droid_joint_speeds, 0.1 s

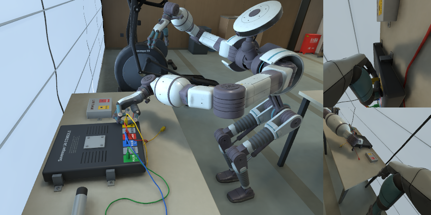R joints 126 82 -57 118 -80 81 -171, 603 -383 289, 0 0 -100, 87 50 0, 119, tips 21 -14 152, 30 130 154, 6 130 154. L joints 127 34 -101 97 21 -100 40, 892 245 75, 13 85 -51, -99 8 -12, 1, tips 27 -42 134, 27 -72 136, 9 -56 79. Torso joints 270. Base. Camera 947 1106 635, -22 -85 -48, -97 22 5

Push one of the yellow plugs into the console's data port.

[0.00, 0.00, 0.00, 0.00, 0.00, 0.00, 0.00, 0.00, 0.000, 0.000, 0.000, 0.000, 0.000, 0.000, 0.000, 0.000, 0.000, 0.00, 0.00, 0.00, 0.00, 0.00, 0.00, 0.00, 0.99, -0.005, 0.036, 0.010, -0.005, -0.034, 0.015, 0.000, 0.000, 0.000, 0.000, 0.000, 0.000, 0.00]
